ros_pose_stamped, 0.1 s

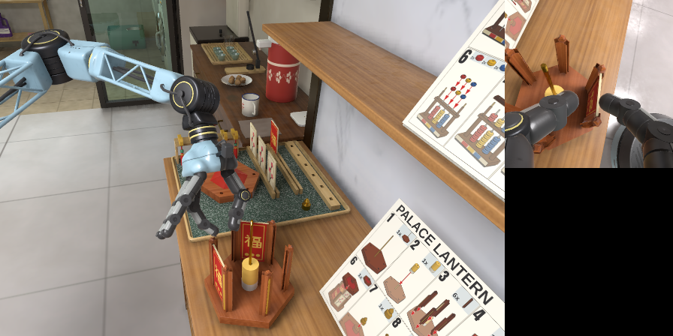R 543 -368 998, -26 -62 -74, -96 27 11, 23, tips 0 -24 176, 30 124 157, 0 22 178, -30 120 161. Base. Camera 174 -806 1533, 59 57 -57, 71 -70 3
pose: {position: {x: 0.5429, y: -0.3677, z: 0.9984}, orientation: {x: 0.579, y: -0.732, z: 0.171, w: 0.315}}
gripper: {position: 0.0226}
thumb: {thumb_x: 0.0000, thumb_y: -0.0239, thumb_z: 0.1756}
index: {index_x: 0.0303, index_y: 0.1240, index_z: 0.1575}
middle: {middle_x: 0.0000, middle_y: 0.0220, middle_z: 0.1779}
ring: {ring_x: -0.0303, ring_y: 0.1203, ring_z: 0.1609}
base: {forward: 0.0000, left: 0.0000, turn_left: 0.000}

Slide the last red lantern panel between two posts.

pose: {position: {x: 0.5897, y: -0.3384, z: 1.0033}, orientation: {x: 0.663, y: -0.659, z: 0.203, w: 0.293}}
gripper: {position: 0.0227}
thumb: {thumb_x: 0.0000, thumb_y: -0.0242, thumb_z: 0.1755}
index: {index_x: 0.0303, index_y: 0.1245, index_z: 0.1571}
middle: {middle_x: 0.0000, middle_y: 0.0223, middle_z: 0.1779}
ring: {ring_x: -0.0303, ring_y: 0.1253, ring_z: 0.1570}
